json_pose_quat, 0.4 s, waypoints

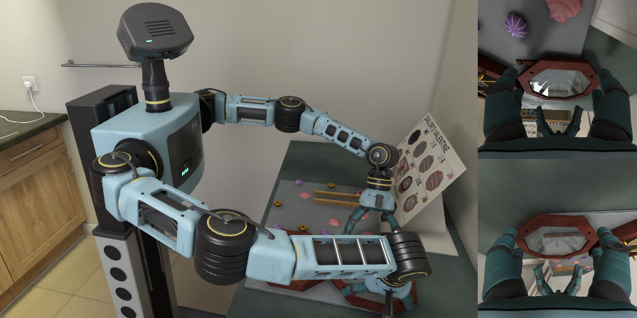R 602 -135 60, -5 48 -88, -100 0 6, 112, tips 19 -66 131, 19 66 131, -19 66 131, -19 -66 131. L 601 33 66, -4 -42 -91, 100 -2 -4, 112, tips 19 66 131, 19 -66 131, -19 -66 131, -19 66 131. Base. Camera 479 -728 662, -26 86 -44, 96 27 -4
{"right": {"position": [0.602, -0.135, 0.060], "rotation": [0.154, -0.680, 0.690, 0.194], "gripper": 0.112, "thumb": [0.019, -0.066, 0.131], "index": [0.019, 0.066, 0.131], "middle": [-0.019, 0.066, 0.131], "ring": [-0.019, -0.066, 0.131]}, "left": {"position": [0.601, 0.033, 0.066], "rotation": [0.137, 0.693, 0.687, -0.167], "gripper": 0.112, "thumb": [0.019, 0.066, 0.131], "index": [0.019, -0.066, 0.131], "middle": [-0.019, -0.066, 0.131], "ring": [-0.019, 0.066, 0.131]}, "base": [0.000, 0.000, 0.000]}

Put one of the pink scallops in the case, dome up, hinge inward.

{"right": {"position": [0.599, -0.137, 0.078], "rotation": [0.173, -0.685, 0.685, 0.177], "index": [0.019, 0.065, 0.132]}, "left": {"position": [0.526, 0.123, 0.141], "rotation": [0.108, 0.831, 0.530, -0.128], "index": [0.019, -0.066, 0.132]}}
